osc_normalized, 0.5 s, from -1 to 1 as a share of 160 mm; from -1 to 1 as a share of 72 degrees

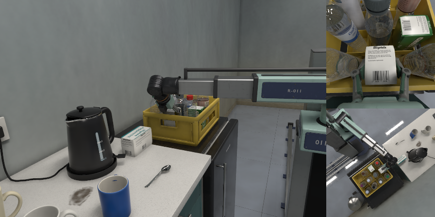R 59 -690 76, -63 1 -78, 1 100 0, 64. Base. Camera 1062 -194 455, -84 -46 -30, -46 88 -6

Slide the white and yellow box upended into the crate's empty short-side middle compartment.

[-0.001, -0.001, -0.039, 0.000, 0.000, 0.000, -0.25, 0.000, 0.000, 0.000]
